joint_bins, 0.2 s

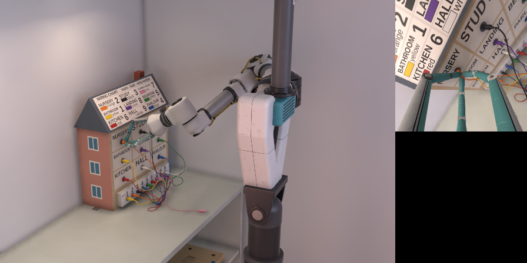R joints 89 65 -121 127 5 -60 -79, 640 -265 269, 83 -4 -55, -55 3 -83, 3, tips 0 -7 198, 7 6 199, -6 6 199. Torso joints 525. Base. Camera -472 1439 1011, 41 -85 -33, -90 -43 -1

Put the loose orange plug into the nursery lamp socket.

128 128 128 127 129 129 128 16 128 128 128 128 128 128 128 128 128 128 128 128 128
